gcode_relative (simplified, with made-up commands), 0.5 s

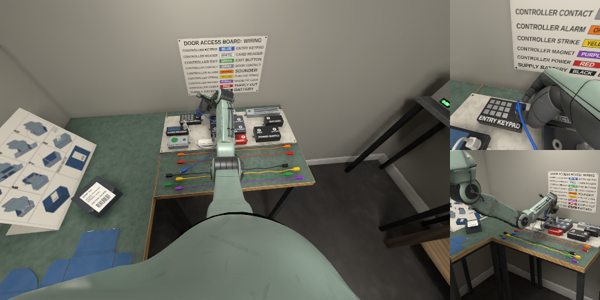R 804 333 923, -12 52 -84, 98 22 0, 12, tips 19 34 149, 20 79 150, 8 52 88, -13 48 80. Base. Head 14 53. Camera 102 18 1568, 58 14 -80, 23 -97 0

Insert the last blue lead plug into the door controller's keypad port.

G91 G1 X-31.5 Y-28.2 Z74.3 A1.6 B1.4 C5.9 S11.5
